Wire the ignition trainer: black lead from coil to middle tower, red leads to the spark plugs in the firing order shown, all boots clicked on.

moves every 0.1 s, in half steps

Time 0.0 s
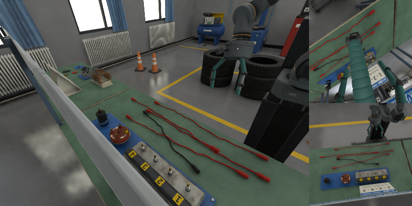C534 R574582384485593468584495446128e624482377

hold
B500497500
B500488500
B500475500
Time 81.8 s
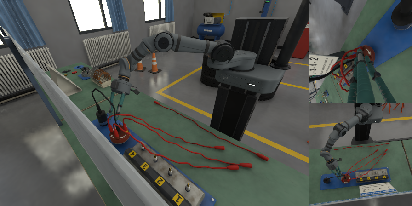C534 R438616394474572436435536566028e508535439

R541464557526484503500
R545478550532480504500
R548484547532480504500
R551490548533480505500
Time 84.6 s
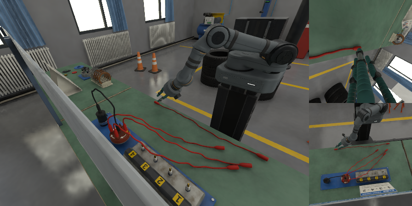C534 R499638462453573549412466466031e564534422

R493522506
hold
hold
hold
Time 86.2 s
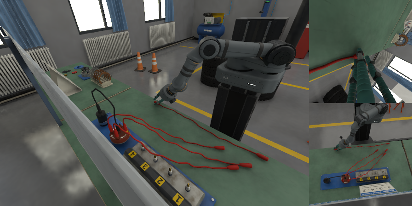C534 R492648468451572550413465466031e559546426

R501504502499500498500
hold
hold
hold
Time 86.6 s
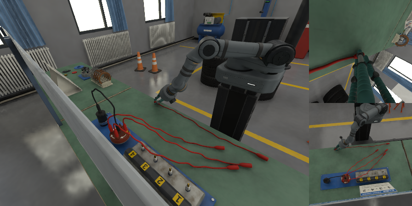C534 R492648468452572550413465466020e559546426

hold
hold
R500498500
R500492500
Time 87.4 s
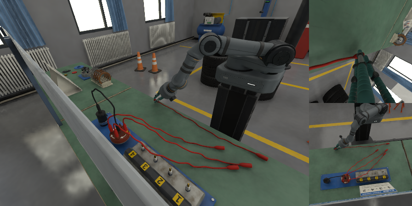C534 R492644468452572550413465466019e560541426

R500492500
hold
hold
R489480489493502498500
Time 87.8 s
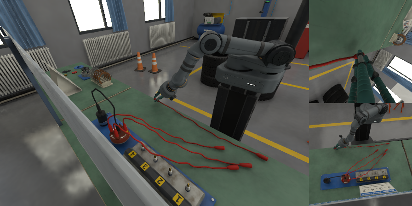C534 R492642468452572550413466466019e560540426

R478460475484506496500
R476454467475510492500
R477458469470512490500
R477460469468514488500
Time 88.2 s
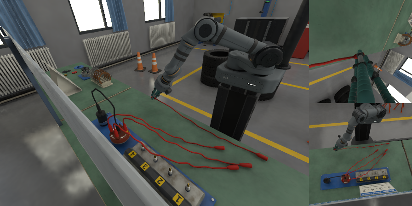C534 R487631461460583539408465480019e552525424

R475462470466512491500
R478470473471510492500
R481476478475508492500
R482478480478508494500e453454534
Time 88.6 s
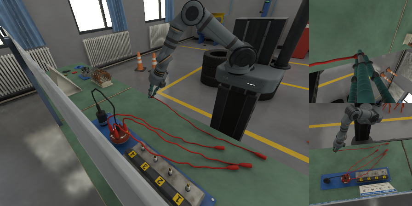C534 R483625455468591524405468493019e538509429

R484482480478508496500
R486484479480506495500
R484486481482504495500
R487490485484506496500
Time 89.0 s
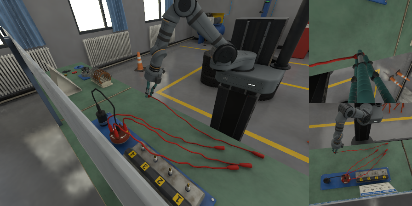C534 R479621451472595514404471502019e531501437

R490490486484506496500
R486486479480506495500
R482486474476508494500
R478486467471510493500
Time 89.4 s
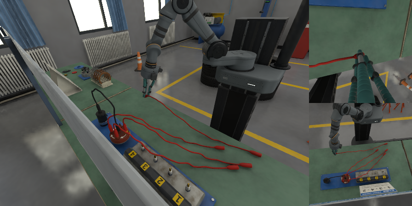C534 R475618447476597502404476512019e528499446

R473484456468510490500
R468482451464512491500
R461482451462512492500
R459484451462512492500
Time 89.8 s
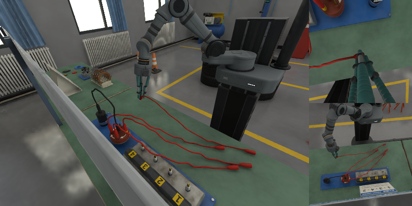C534 R468614436483596480404488525019e525503453

R461488449462514492500
R461490449462514492500
R459490449464514491500
R459492451464514491500
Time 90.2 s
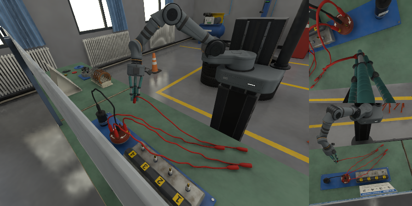C534 R460612425486590458407503536019e519511457

R461496451464514491500
R461496451464516491500
R461498451464516491500
R463500450462514492500
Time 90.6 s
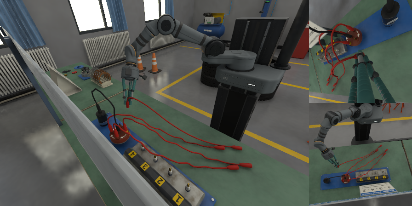C534 R453611416487579440411518543019e512522460

R465504448462514492500
R467508447464514491500
R469520440471514492500
R471532433478510494500
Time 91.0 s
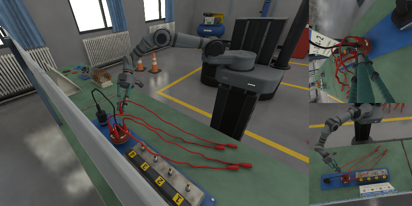C534 R445614402486561422418537544019e506536460

R479536439487506497500
R488532456
R495518476
hold
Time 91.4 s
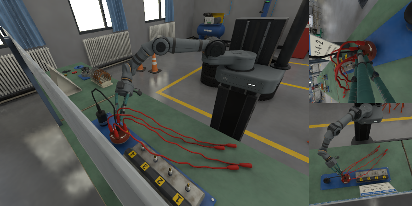C534 R443620394484558420419539544019e504545454

hold
hold
hold
hold
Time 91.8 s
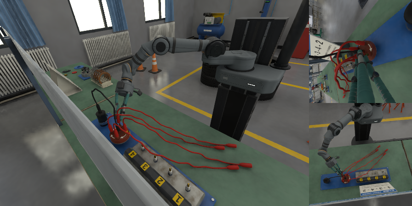C534 R443620394484558420419539544019e504545454

hold
hold
hold
hold
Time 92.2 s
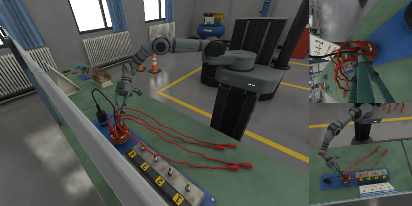C534 R443620394484558420419539544019e504545454

hold
hold
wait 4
R500500500507502494500
R501502502514506490500
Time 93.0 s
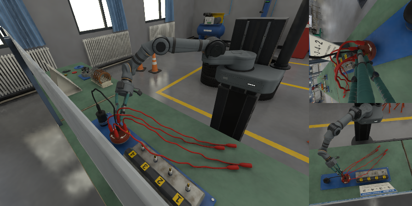C534 R443620394485560421420539545019e504545454

R500500500516508489500
R501500502514506490500
R499504502509504493500
R499508502503502497500
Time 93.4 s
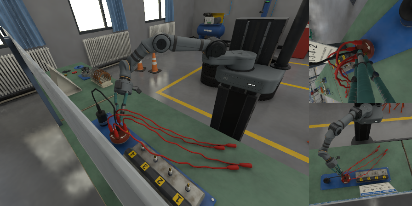C534 R443620394486568428425540553019e504541450

R500512500
R502514499
R502518499
R500520500
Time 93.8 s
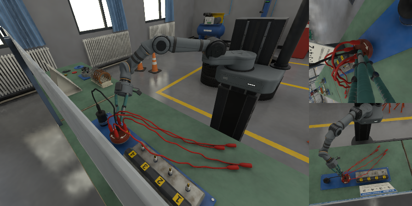C534 R443623394486568428425540553019e504543450

R500524500
R500532500
R500534500
R502542499
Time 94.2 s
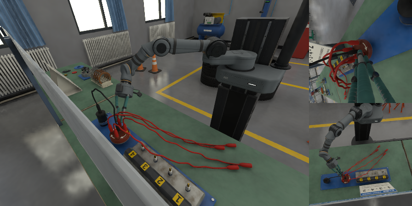C534 R443625394485566427425541552019e503547451

R502544499
R500538500
hold
R500536500
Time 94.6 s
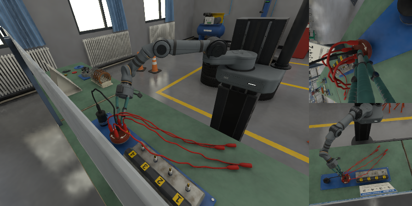C534 R443626394485565426425541551019e503548451

R500524500
R500512500
R500502500
R500496500
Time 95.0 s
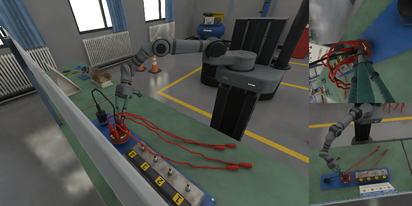C534 R443626394486568428425540552019e503546450

hold
R500494500
hold
hold
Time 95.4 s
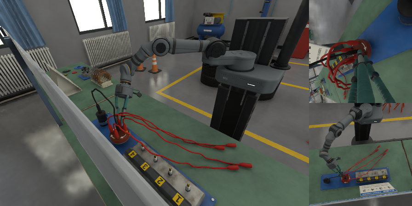C534 R443626394486569429425540553019e504545450

R500496500500500500510
R500496500500500500508
hold
hold
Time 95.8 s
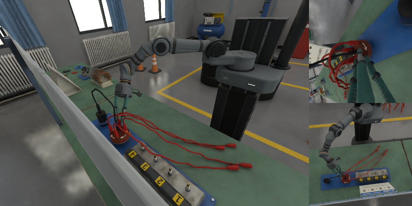C534 R443625394486569429425540553028e504545450

R503492512
R506474529
R516456543
R532446549499498498500
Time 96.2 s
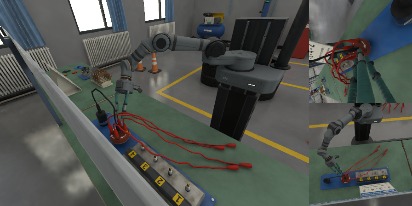C534 R444621398486569429425540553028e505538454

R556446536501492496504
R581456515506486490500
R595470490508482485500
R599482477508480485500
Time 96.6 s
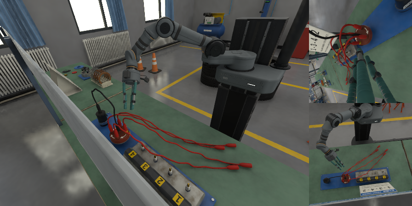C534 R460610404495572430424542549032e511523456

R601490468508478483500
R600494464508478483500
R598498458508476483500
R595502455508476483500
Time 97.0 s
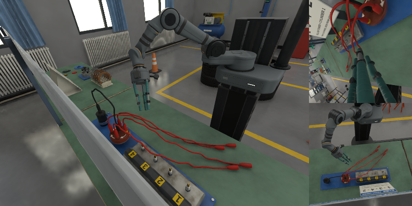C534 R481608397513575435421548540032e516514449

R594504451508478483500
R592504451510480483500
R589504448510478485500
R589506446508478485500
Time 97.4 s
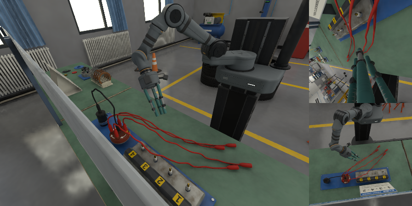C534 R499609388529577443422553532032e519511438

R586508443508480483500
R581510440508480485500
R578514437508480485500
R575514435508480485500
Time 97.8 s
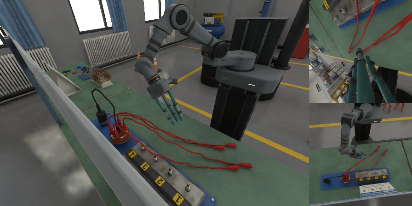C534 R520612373547576455424561523032e521512423

R572516432506480486500
R568518431506480486500
R566520430508480485500
R566522430508480485500
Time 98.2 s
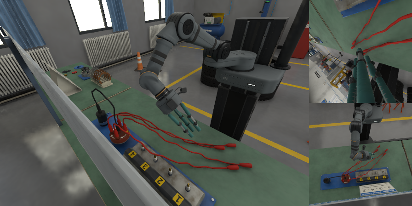C534 R534615360560572467428567516032e523520405

R566528432507482488500
R565532436507482488500
R567540442506482486500
R567550448506482486500
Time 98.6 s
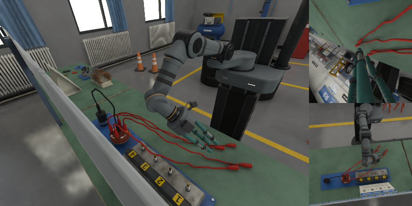C534 R551623344573566483434575509032e526533386

R562560460505484488500
R553568475504490493500
R544566486501496498500
R531556493
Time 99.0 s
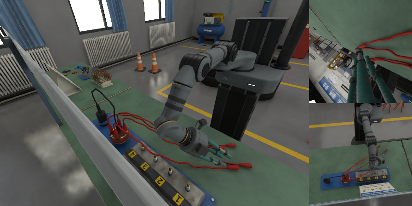C534 R563637337579561493439579506032e531550375

R518536497
R508514500
R502502501500500500500
hold
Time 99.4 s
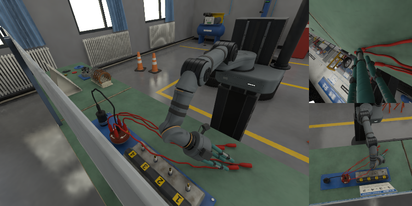C534 R566641337579561492439579506032e532553374

hold
R513510496510498499500
R527518492522496498500
R533522493523496500500
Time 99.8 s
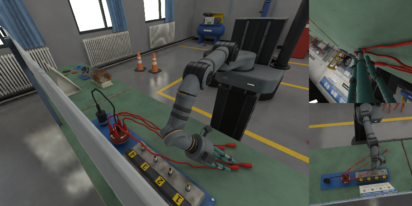C534 R569643336579561499440579512032e535557371

R531524498518498499500
R523518502510500499500
R515514500
R506508498500500500500
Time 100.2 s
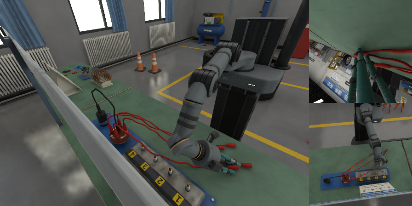C534 R574647336579561504440578518031e538561367

hold
R507506502500498500468
hold
hold
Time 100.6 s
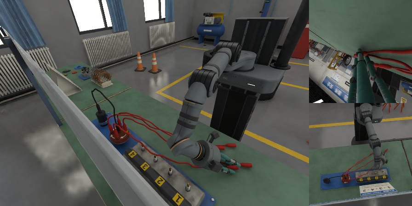C534 R574647336579561504439578518026e538561367

hold
hold
R500502500500500500500
hold
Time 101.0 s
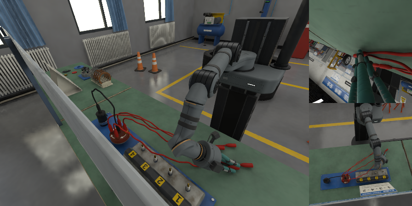C534 R574648336579561505439578518020e539561367

hold
hold
hold
hold
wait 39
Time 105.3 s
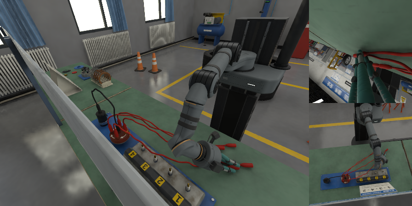C534 R574648336579561505440578518019e539562367

R499498498
R499490498
R500478500
R498466501
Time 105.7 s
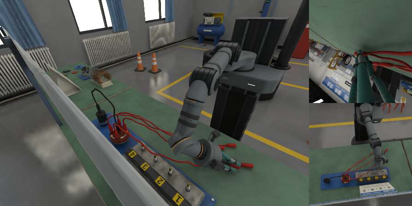C534 R574645336579561505439577518019e539559367

R498470501
R500486500
hold
R500500500
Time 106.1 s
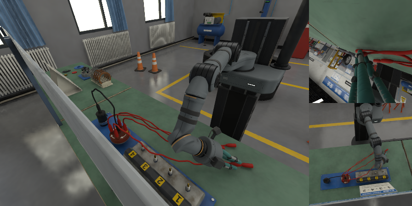C534 R574642336579561505439578518019e539555367

hold
hold
hold
hold
R486478502500498508500
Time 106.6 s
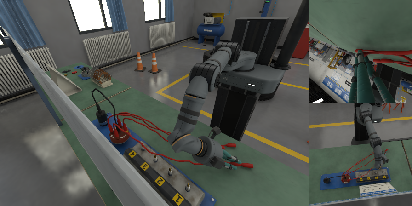C534 R574642336579561505439578518019e538555367

R474458503499496517500
R469450507495494526500
R469452507495494533500
R468454505496492537500
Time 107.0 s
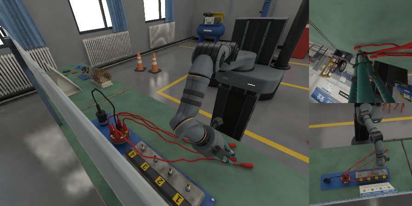C534 R569633337569572505428568514019e541536370

R468454505498492536500
R464456506498492536500
R460458507496492537500
R458462507496492537500
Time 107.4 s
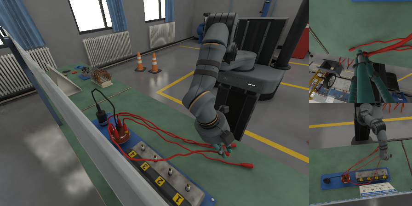C534 R560622338542590505410542507019e549517375

R456462506496492537500
R452466505496492537500
R450468508496492537500
R448472508498494536500
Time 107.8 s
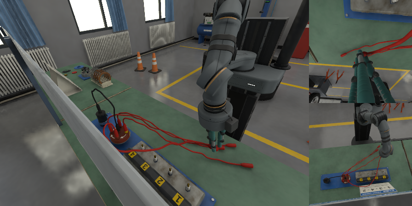C534 R549614340516599502401516500019e556505381

R444474509498494536500
R444478509496492537500
R442482508496492537500
R440486508496494538500
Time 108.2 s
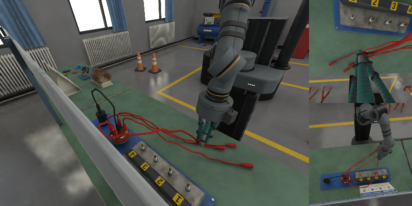C534 R537609342488599498401488495019e562499386

R440488508496494538500
R440492508496492538500e510498514
R438494509496492538500
R438498509494494537500
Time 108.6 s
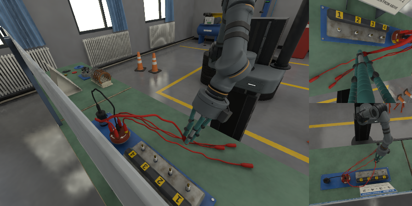C534 R524607344461592493409461490019e564498388

R439500505494494537500
R441504504494494537500
R441510504494494539500
R440516502494492539500
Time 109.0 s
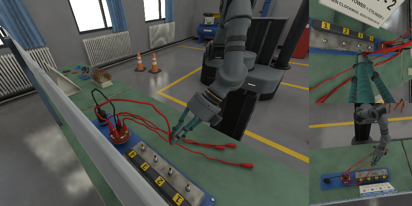C534 R511608344438577487423437488019e563504388

R443522497494492537500
R444538493494494531500
R446550492496496522500
R455550494499498513500
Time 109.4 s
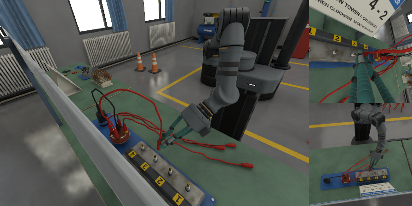C534 R499616343423561481440421488019e560519384

R466540497499500504500
R479524500
hold
hold
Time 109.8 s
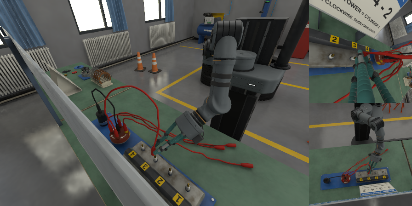C534 R494622342422560481441420488019e557525382

hold
hold
hold
hold
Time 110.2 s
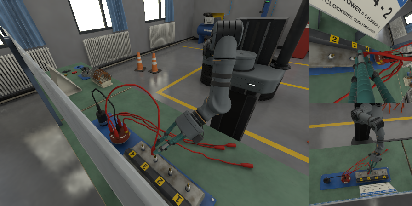C534 R494622342422560481441420488019e557525382

hold
hold
hold
hold
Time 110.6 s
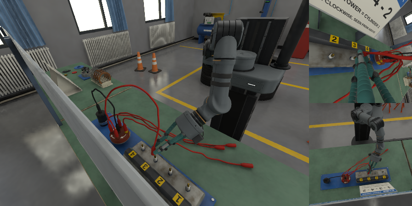C534 R494622342422560481441420488019e557525382

hold
hold
hold
hold
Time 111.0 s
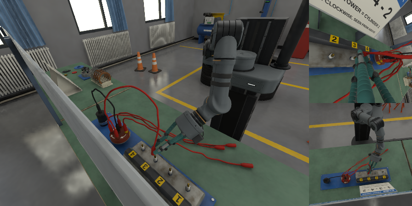C534 R494622342422560481441420488019e557525382

hold
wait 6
R505502503509496489500
R508506506517492479500
R505508503512492482500
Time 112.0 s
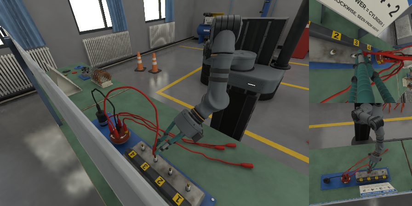C534 R495622343429568483435427480019e556521383

R502510499
R500512500
R500514500
R500516500
